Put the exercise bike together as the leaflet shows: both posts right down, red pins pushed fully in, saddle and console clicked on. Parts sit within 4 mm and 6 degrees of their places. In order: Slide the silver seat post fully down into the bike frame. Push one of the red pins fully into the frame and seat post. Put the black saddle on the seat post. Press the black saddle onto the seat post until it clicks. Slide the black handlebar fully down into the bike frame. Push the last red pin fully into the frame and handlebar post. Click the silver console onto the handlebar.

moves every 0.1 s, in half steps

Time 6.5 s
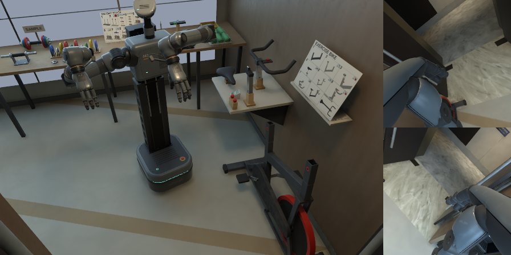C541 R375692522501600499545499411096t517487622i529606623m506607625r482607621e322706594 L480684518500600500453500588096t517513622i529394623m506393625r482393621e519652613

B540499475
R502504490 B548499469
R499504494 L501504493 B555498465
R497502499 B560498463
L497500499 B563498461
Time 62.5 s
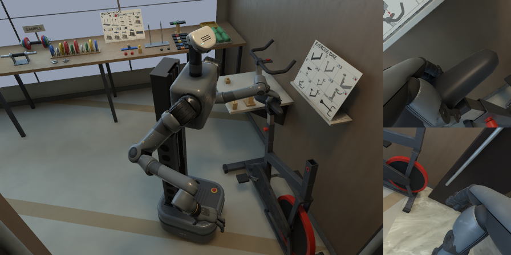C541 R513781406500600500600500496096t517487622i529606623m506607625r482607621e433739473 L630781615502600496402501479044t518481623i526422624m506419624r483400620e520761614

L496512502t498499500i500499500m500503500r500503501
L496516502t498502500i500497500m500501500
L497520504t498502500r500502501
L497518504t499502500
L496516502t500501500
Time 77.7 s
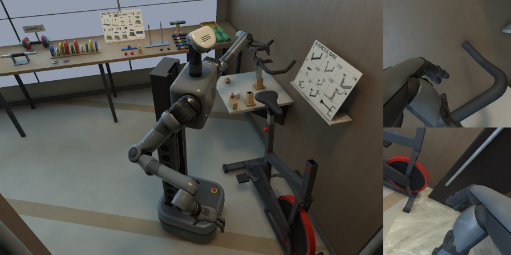C541 R513781406500600500600500496096t517487622i529606623m506607625r482607621e433739473 L624736714530595500407529480096t517511622i529398625m506396624r482396621e533735651

L484508576502498495500
L492518549503498496500
L497524529
L499518512
hold
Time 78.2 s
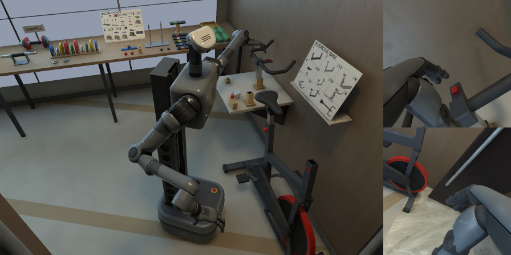C541 R513781406500600500600500496096t517487622i529606623m506607625r482607621e433739473 L621740727533594501408532479096t517511622i529398625m506396624r482396621e535730654

hold
hold
hold
hold
L500502500
hold
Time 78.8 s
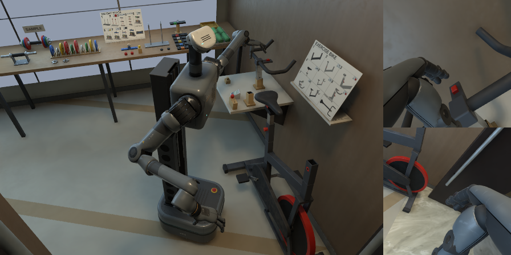C541 R513781406500600500600500496096t517487622i529606623m506607625r482607621e433739473 L621740727533595502408532479096t517511622i529398625m506396624r482396621e535730654

hold
hold
L503514501t500491501i500504500m500506500r500505500
L505530502501500497500i500504500
L510544502t500492501i500503500m500506501r500505500
L510548502t500494500i500499498m500506500r500505500
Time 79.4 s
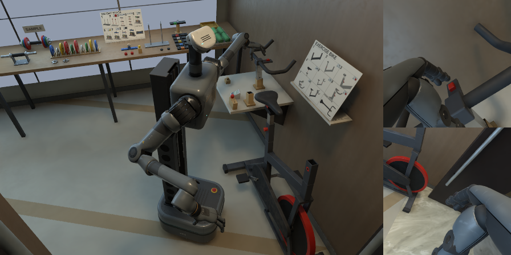C541 R513781406500600500600500496096t517487622i529606623m506607625r482607621e433739473 L623746727534594502408533480082t517502623i528405627m506402624r483401621e536732653

L507546501t500495500i500497498m500505500r501506500
L506536499t500495500m500505500r501506500
R500500500 L504526500t500494500i500502499m500505500r501506500
L503518501t500494500i500504500m500505500r501506500
L503510501t500495500i500505500m500505500r500505500
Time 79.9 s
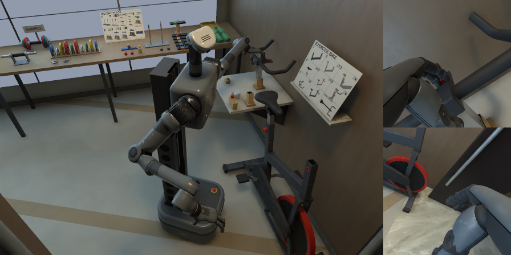C541 R513781406500600500600500496096t517487622i529606623m506607625r482607621e433739473 L624755727534594502408533479070t517494624i528405625m506410624r484410621e537733651

Lt500495500i500505500m500505500r500505500
Lt500496500i500505500m500505500r500505500
Lt500496500i500505500m500505500r500505500
Lt500496500i500505500m500499500r500505500
Lt500496500i500505500m500499500r500501500
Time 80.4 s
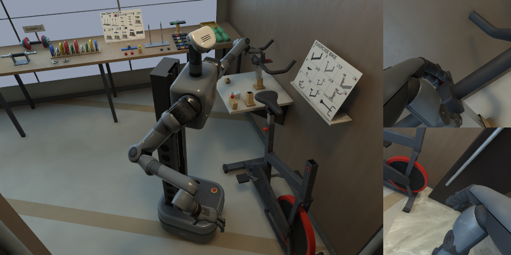C541 R513781406500600500600500496096t517487622i529606623m506607625r482607621e433739473 L625756728534594502408533479058t517488623i527413625m506415625r484416621e537733651

R500500500 Lt500496500i500505500r500499500
Lt500497500i500501500r500499500
Lt500497500i500499500
Lt500497500
Lt500501500
Lt501481496i499513499m500506499r500503500
Lt503461488i498526497m500513498r500506500
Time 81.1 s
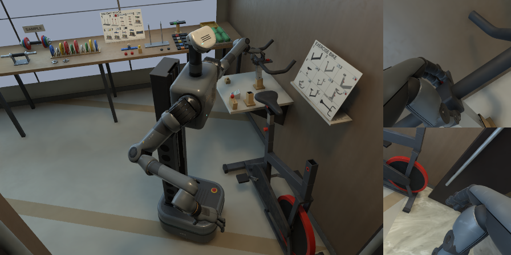C541 R513781406500600500600500496096t517487622i529606623m506607625r482607621e433739473 L625756728534594502408533479051t517482623i527415625m506415624r484416621e537733651

Lt506448476i497534493m500518496r501509499
Lt506450477r501509499
Lt507448475i497534492m500520496r501509499
hold
Lr501508499
L502498499r500508499
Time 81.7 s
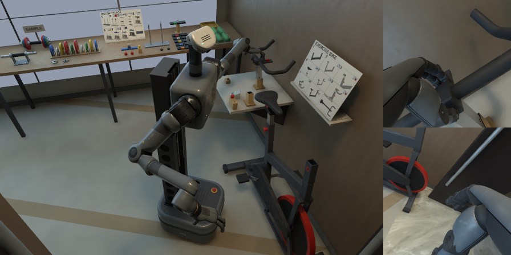C541 R513781406500600500600500496096t517487622i529606623m506607625r482607621e433739473 L624756727532595502408532479048t516480623i527416625m506415625r484420621e537733651

hold
hold
L500498500
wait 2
L498490501
L497480499
L495462498t509448474
L492442497
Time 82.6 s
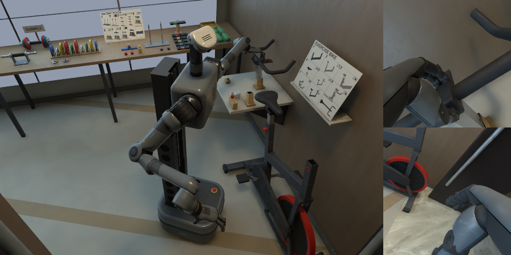C541 R514780407500600500600500496096t517487622i529606623m506607625r482607621e433739473 L624754728531595501407531479048t516481623i527417625m506416625r485422621e537733652

L486420496t508448474r501508499
L482412491
L482410491
L486420494
L491436496
